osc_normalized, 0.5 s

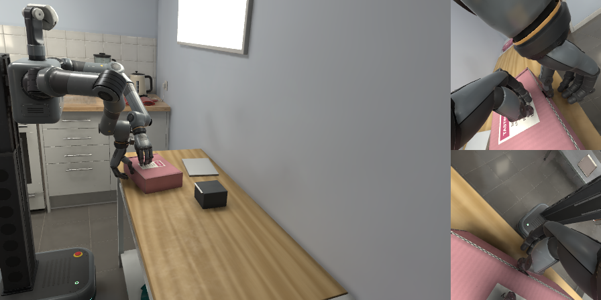R 400 -149 848, 55 9 -83, -81 -15 -56, 16, tips 17 31 123, 25 63 125, 6 63 124, -14 64 121. L 467 -122 894, 4 -7 -100, -22 97 -8, 7, tips 17 -35 124, 25 -58 125, 6 -59 125, -14 -58 121. Base. Camera 254 -1598 1478, 38 87 -32, 92 -37 9

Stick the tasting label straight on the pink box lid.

[0.000, 0.000, 0.000, 0.000, 0.000, 0.000, 0.67, 0.000, 0.000, 0.000, 0.000, 0.000, 0.000, 0.000, 0.000, 0.000, 0.000, 0.000, 0.000, 0.088, 0.015, -0.027, 0.000, 0.000, 0.000, 0.92, 0.000, -0.004, 0.000, 0.003, 0.005, -0.001, 0.000, 0.011, -0.003, 0.000, 0.000, 0.000, 0.000, 0.000, 0.000]
